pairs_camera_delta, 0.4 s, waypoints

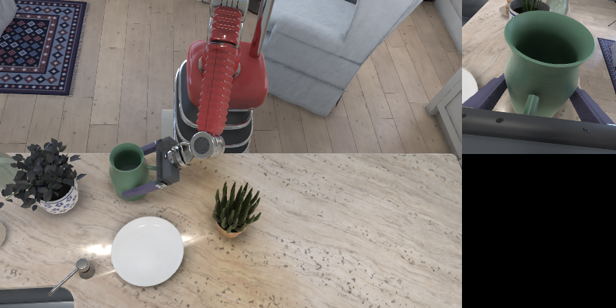R -303 64 1158, -88 32 35, -10 -86 51, 109. Camera 2032, 13 -52 -85

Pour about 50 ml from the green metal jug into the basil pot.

position x=+2 y=-7 z=-13 rotation rx=-1.4 ry=+1.5 rz=-1.4 grip=-10
